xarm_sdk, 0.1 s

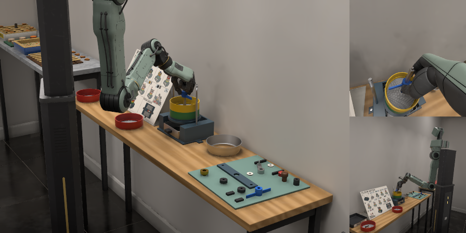R 416 327 201, 11 31 -94, 95 -32 0, 8, tips 20 39 148, 21 78 150, 8 54 75, -13 51 67. Base. Camera -81 -2009 966, 18 92 -35, 98 -19 0
arm.set_servo_cartesian([415.9, 327.4, 200.7, 179.7, -19.3, 71.2])
arm.set_gripper_position(61)
arm.move_thumb(19.6, 38.5, 148.3)
arm.move_index(20.5, 77.7, 149.5)
arm.move_middle(8.2, 53.9, 75.4)
arm.move_ring(-13.4, 51.1, 67.3)
base.move(0.0, 0.0, 0.0)

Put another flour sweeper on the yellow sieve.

arm.set_servo_cartesian([416.2, 327.6, 165.8, 179.6, -19.5, 71.1])
arm.set_gripper_position(0)
arm.move_thumb(21.4, 52.1, 144.5)
arm.move_index(22.5, 63.8, 145.6)
arm.move_middle(8.2, 54.0, 75.3)
arm.move_ring(-13.4, 51.1, 67.2)
base.move(0.2, 0.0, 0.0)
